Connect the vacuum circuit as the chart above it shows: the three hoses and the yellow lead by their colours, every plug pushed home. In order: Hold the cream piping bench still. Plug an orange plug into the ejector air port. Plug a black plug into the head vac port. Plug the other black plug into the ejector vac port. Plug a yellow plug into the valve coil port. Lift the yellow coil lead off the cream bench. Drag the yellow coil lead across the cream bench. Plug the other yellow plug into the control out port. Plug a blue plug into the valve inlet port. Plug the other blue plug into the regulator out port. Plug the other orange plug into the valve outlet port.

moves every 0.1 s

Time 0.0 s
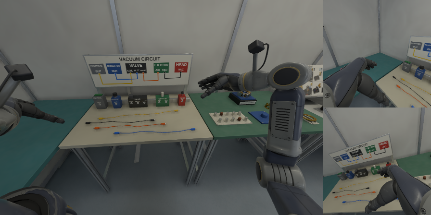C533 R541546359420558518520497598096t515488623i521606624m504606625r487607622l472604602e588589293 L404550323496575566591529472096t515512623i521394624m504394625r487393622l472396602e373563251

R501499499 L501499499
Lm500502500
Li498500500m500519499r500511501l500502501
R500500498 Li496500500m500544485r500542494l502524507
L500499498i495500500m502554462r502563467l506554496
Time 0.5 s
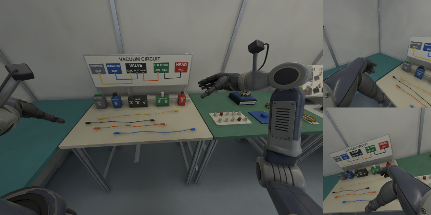C533 R541546359420558518520498598096t515488623i521606624m504606625r487607622l472604602e588589293 L404550323496575566591529472085t515512623i518395624m504429617r487424620l473412608e373563251

Lm502540457r503550448l507560468
R501499499 Li498500500m502517470l505537455
Ll501510465
Lm500501494l500500486
Lm500500495r500499495l500499495
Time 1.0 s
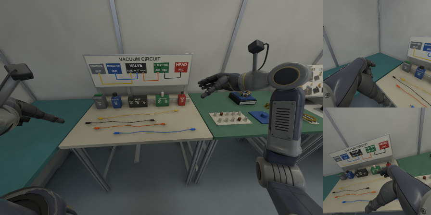C533 R541546359420558518520498598096t515488623i521606624m504606625r487607622l472604602e588589293 L404550323496575566592529472072t515512623i515395624m506457577r490461570l478462562e373563251

Rm500498500 Ll500499497
Ri498500500m500481499r500489501l500498501 Lr500500498l501500498
Ri496500500m500456485r500458494l502476507 Lr500500499
Ri495500500m502445462r502437467l506446496
Rm502460457r503450448l507440468
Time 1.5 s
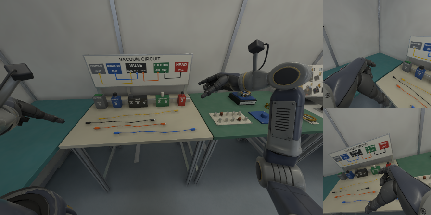C533 R541546359420558518520498598076t515488623i517605624m505552598r489549602l476561605e588589293 L404550323496575566591529472072t515512623i515394624m506457574r490460566l479461560e373563251

Ri498500500m502483470l505463455
Rl501490465
Rm500499494l500500486
Rm500500495r500501495l500501494
R500498499 L501498499
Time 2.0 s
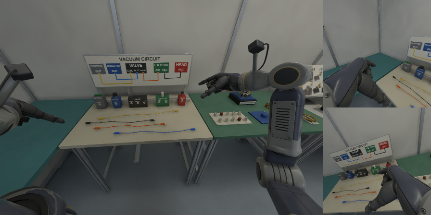C533 R541546359420558518520498598072t515488623i515605624m506543575r490540568l479539561e588589293 L404550323496575566591529472072t515512623i515394624m506457574r490460566l479461560e373563251

R500492498e500493500 L501493499e500493501
R501485498e500486500 L500485498e500486500
R501479498e500480500 L500479498e500480501
R501475499e500476501 L501475498e500475502
R500474499e500475501 L501473499e500474502
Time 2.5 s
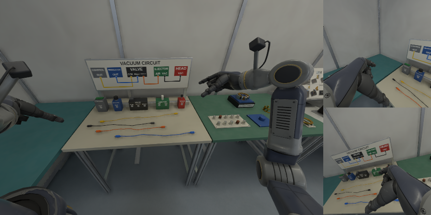C533 R541544359420558518520497598072t515488623i515606624m506543574r490540566l479539560e588589293 L404549323496575566591529472072t515512623i515394624m506457574r490460566l479461560e373563251

R500476499e500477501 L501475499e500476502
R501480498e500481500 L501480499e500480501
R501481498e500482500 L500481499e500482500
R501482499e500483500 L500482498e500483500
R500482499e500483500 L501482498e500482501
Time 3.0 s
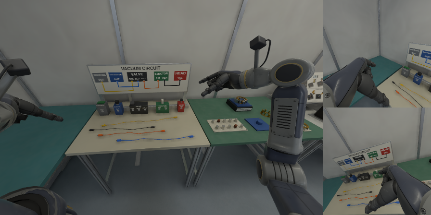C533 R541544359420558518520498598072t515488623i515606624m506543574r490540566l479539560e588588293 L404548323496575566591529472072t515512623i515394624m506457574r490460566l479461560e373562251

R500482498e499483500 L501482498e500482501
R501481498e499482500 L500481499e500481501
R501481499e500482499 L500481499e500481500
R501481499e500481499 L501481498e500481500
R501484498e500484498 L501484498e500483499
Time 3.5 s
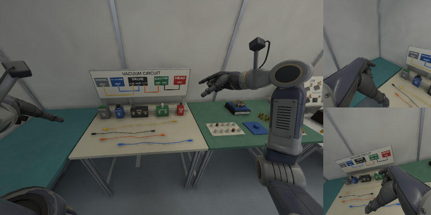C533 R541545359420558518520498598072t515488623i515606624m506543574r490540566l479539560e588589293 L404549323496575566591529472072t515512623i515394624m506457574r490460566l479461560e373563251

R501491498e500491498 L501490498e500490499
hold
L500499499
hold
hold
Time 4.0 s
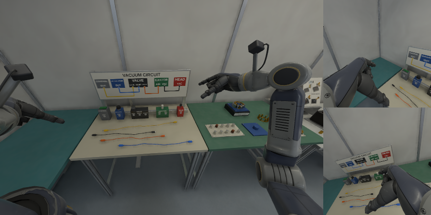C533 R541546359420558518520498598072t515488623i515606624m506543574r490540566l479539560e588589292 L404550323496575566592529472072t515512623i515394624m506457574r490460566l479461560e373563250

hold
R515511489498504501500t500507502i500493502 L509512508499507495500t500493502i500507502
R531525480496507502500t500512501i500489501 L517526519497515490500t500488501i500511501
R541533475495509502500i500488501 L523535525495520487500t500489501i500512501e505545511
R544535473495510502500t500510499i500488495 L525538528495522486500t500490499i500512495e510549509
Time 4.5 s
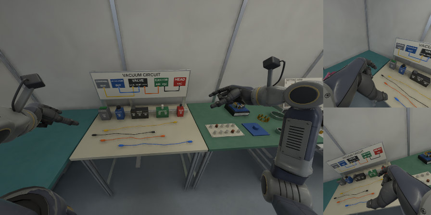C533 R554557351421557524531504595053t515500624i515592625m506543574r490540566l479539560e591598285 L412563331523577559586513450054t515500625i515407625m506457574r490460566l479461560e375576254

R545536471494510502500t500509494i500488487 L526540529495523485500t500491494i500512487e515552510
R545537471494510502500t500512487i500488483 L525541530495523485500t500489487i501512483e520553513
R545537472494510502500t501511484i501490488 L525541530495523485500t501489484i501510488e527556520
R545537472494510503500t501510488i501490495 L526542531495523485500t501490488i501510495
R545537472494510503500t501512494i501490499 L526542532495523485500t501488494i501510499
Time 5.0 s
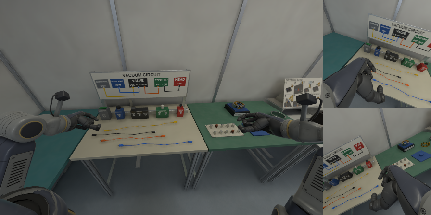C533 R579578336424556533549516586026t516517608i516573608m506543574r490540566l479539560e593615266 L428585348565569531555485418026t517483608i517427608m506457574r490460566l479461560e386604262

R545537472494511502500t501510498i501495500 L525540530495521486500t501490498i501505500
R544536472494510502500t500504499i500497500 L522535525496518488500t500498499i500502499
R542535473494510502500 L517528520497514490500t500494497i501507496m500500498r500499498l500499498
R537531476494509501500 L509515511499508494500t500501500i500501500m500500501r500499500l500499500
R529524481495507501500t500502500 Lt500498500m500500501
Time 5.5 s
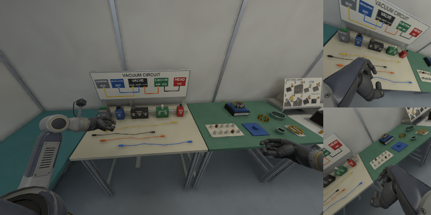C533 R602597322429557541563527573017t517523606i517568608m506543574r490540566l479539560e589624251 L438599358582557508528472408015t517475606i518434607m506457574r490459565l479461559e395613269

R516513489t500500499i500497499 Lt501494499i501506499m500500499r500500499l500500499
R505504496t501506498i502492497m500500498r500500498l500500498 Lt500499500i500500501m500499500r500501500l500501500
Rt500501500i500498499m500501500r500500499l501500500 L500500499m500500501
Rt501506499i501496498m500500499r500500498l500500499 Li499496501m500500501l500500501
Rt500499501i499504501m500500501r500500501l500500501
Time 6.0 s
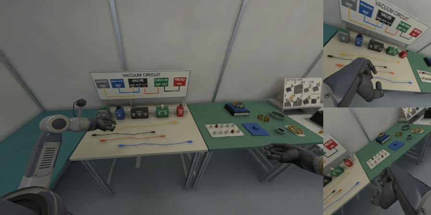C533 R604599321429557542564528571010t517529605i518563606m506543573r490540565l479539559e588625249 L438599358582557508529472408014t517474606i517433608m506457574r490460566l479461559e395614269

Rm500500501
R500499498i499504502
hold
R500498498 L499499498
R500498498 L499498498
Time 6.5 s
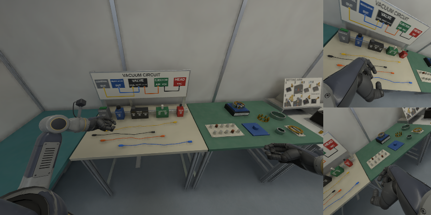C533 R604599320429557541564528571014t517527606i517567608m506544574r490540566l479539560e588625249 L437599358582557509529472408014t517474606i517433608m506457574r490460566l479461560e395614268

hold
hold
hold
B502500501
B508499504
B516497508
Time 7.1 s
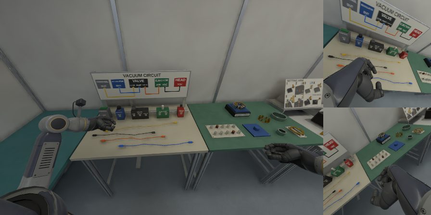C533 R604599321429557542564527571014t517527606i517567608m506544574r490540566l479539560e588625250 L438599358582557509529473408014t517474606i517433608m506457574r490460566l479461560e395614269

B525496512
B533495515
B540494518
B546494522
B551494524
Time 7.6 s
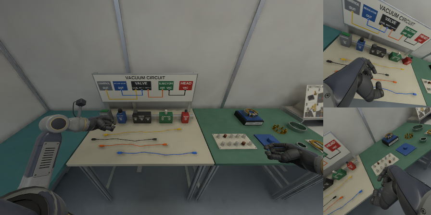C533 R604599321429557542564528571014t517527606i517567608m506544574r490540566l479539560e587625246 L437599358582557509529473408014t517474606i517433608m506457574r490460566l479461560e394614268

B554493526
B557492527
B559492528
B559492528
B557493528
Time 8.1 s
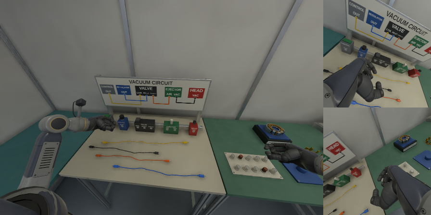C533 R604599320429557541564528571014t517527606i517567608m506544574r490540566l479539560e587625245 L437599358582557508529472408014t517474606i517433608m506457574r490460566l479461560e394614266

B555493526
L498499497500500500500 B551493524
B546493522
L500499498 B541494520
B534495516
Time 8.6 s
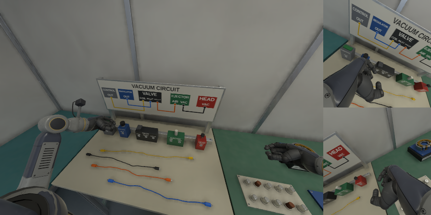C534 R604599320429557541564528571014t517527606i517567608m506544574r490540566l479539560e587625246 L437599357582557508529472408014t517474606i517433608m506457574r490460566l479461560e394613267

B526496512
B518497508
B509499505
hold
hold
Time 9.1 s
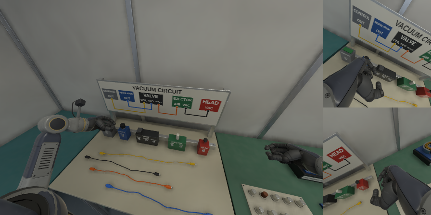C533 R604599320429557541564528571014t517527606i517567608m506544574r490540566l479539560e588625249 L437599357582557508529472408014t517474606i517433608m506457574r490460566l479461560e395614268

hold
hold
hold
L518506489502506508500
R500499498 L536513475505512515500
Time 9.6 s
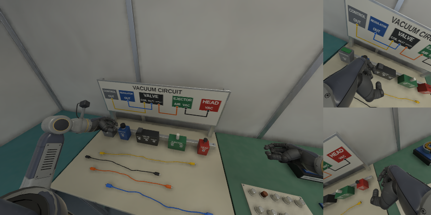C533 R604599320429557541564528571014t517527606i517567608m506544574r490540566l479539560e588625249 L443601354577563505525477406015t517474606i517433608m506457574r490460566l479461560e396614268

L547516467506515519500e505506496
L552518465506516521500e503503501
L553520465506516521500e504502507
L553520466506515519500e505501514
L553520466505514518500e505499523
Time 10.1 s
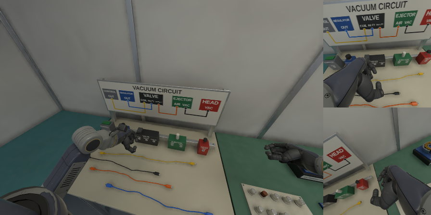C533 R604599320429557542564528571014t517527606i517567608m506544574r490540566l479539560e588625249 L470613335548588495502493400015t517474606i517433608m506457574r490460566l479461560e398616270

L553521464505513516500e510498531
L552521464504512514500e517499538
L550523465504510513500e526500542
L545532469504509512500e528503533
L538543474503508510500e525506519
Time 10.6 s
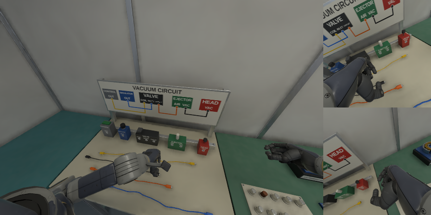C533 R604599320429557542564528571014t517527606i517567608m506544574r490540566l479539560e588625249 L496629317523597495483499401015t517474606i517433608m506457574r490460566l479461560e409616289

L525553483502506508500e510505503
L513558491502505506500e497502494
L504553496502504504500e491499492
L500543498501502502500e492498494
L498524500
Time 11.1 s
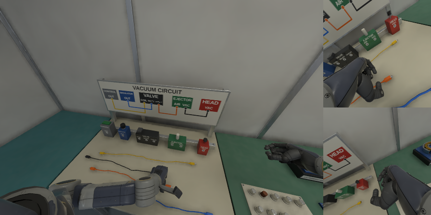C533 R604599320429557542564528571014t517527606i517567608m506544574r490540566l479539560e588625249 L501656313513599497476500403015t517474606i517433608m506457574r490460566l479461560e410618288

L498508500500500500500
L499500500
hold
hold
hold
L507511498500499500500
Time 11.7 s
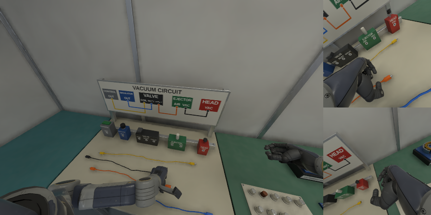C533 R604599320429557542564528571014t517527606i517567608m506544574r490540566l479539560e588625249 L501657314513599497476500403015t517474606i517433608m506457574r490460566l479461560e409617288

L514523496500497500500
L511525496
L504521498
L500512499
L499504499
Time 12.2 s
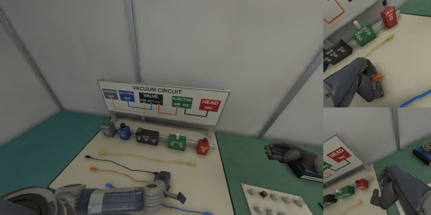C533 R604599320429557542564528571014t517527606i517567608m506544574r490540566l479539560e588625249 L505668313513599497478500402015t517474606i517433608m506457574r490460566l479461560e413621286

hold
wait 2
L499500500
L499502500
L499503499
L500502499
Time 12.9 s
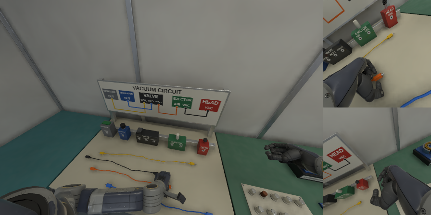C533 R604599320429557542564528571014t517527606i517567608m506544574r490540566l479539560e588625249 L505669313513599497478500402015t517474606i517433608m506457574r490460566l479461560e413621286

L500502499
L500502499
L499503499
L499504499
L499500499t501500501
Li500500501
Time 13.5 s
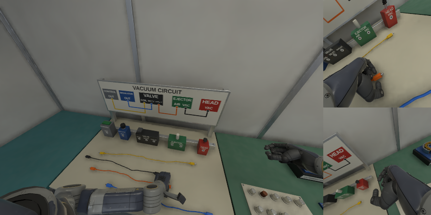C533 R604599320429557542564528571014t517527606i517567608m506544574r490540566l479539560e588625250 L505669313513599497478500402014t517474606i517433607m506457574r490460566l479461560e413621286

hold
Lt500500501
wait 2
Lt500495500i500505500
hold
Li500505500
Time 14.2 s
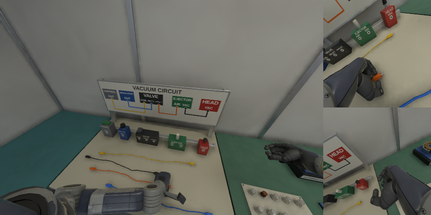C533 R604599320429557542564528571014t517527606i517567608m506544574r490540566l479539560e588625249 L505669313513599497478500402008t517470606i518437608m506457574r490460566l479461560e413621286

Li501505500
Lt500499500i501505500
Lt500498500i501505500
Lt500499499i500503499
Lt501490495i501509494m500500498r500499498l500500498
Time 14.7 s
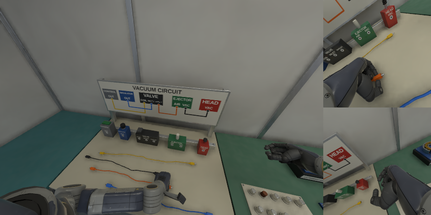C533 R604599320429557542564528571014t517527606i517567608m506544574r490540566l479539560e588625249 L505669313513599497478500402005t517468606i518441608m506457574r490460566l479461560e413621286

Lt502482490i503516489m500500497r500500497
Lt503480489i504518488m500500497r500500497l501500497
Lt503481490i504518490m500500497r500500497
Lt503481489m500500497r500500497l501499498
Lm500500497r500500497l501500498
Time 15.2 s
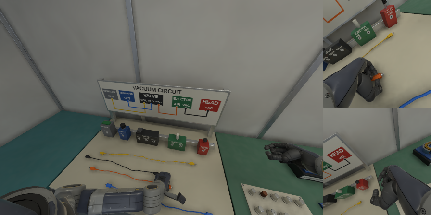C533 R604599320429557542564528571014t517527606i517567608m506544574r490540566l479539560e588625249 L505669313513599497478500402000t518465605i519444607m506457569r490460561l479460556e413621286

Lt503480488m500500497r500500497l500500498
hold
Li504518488m500500497r500499497l500500498
hold
hold
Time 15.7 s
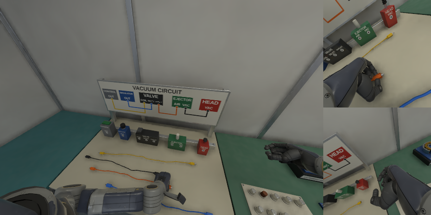C533 R604599320429557542564528571014t517527606i517567608m506544574r490540566l479539560e588625249 L505669313513599497478500402000t518465605i519443607m506457565r491459557l479460553e413621286

Lt502481488m500499498r499499499l500499499
L499499499
L499490501497494497500
L499477503492486494500t503482489m500499499r500498499l500499499
L499474507488480492500
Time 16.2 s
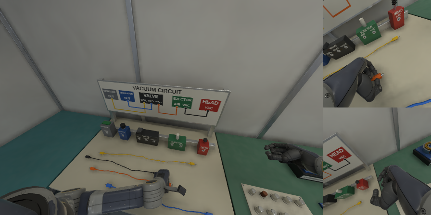C533 R604599320429557542564528571014t517527606i517567608m506544574r490540566l479539560e588625249 L506663314520598491492493401000t518464605i519444607m506455562r490458556l478459551e414623284

L500479511486477491500
L500486514485475490500
L500491515485474490500
L500494516486474490500e524511490
L500495516486474490500e519505500
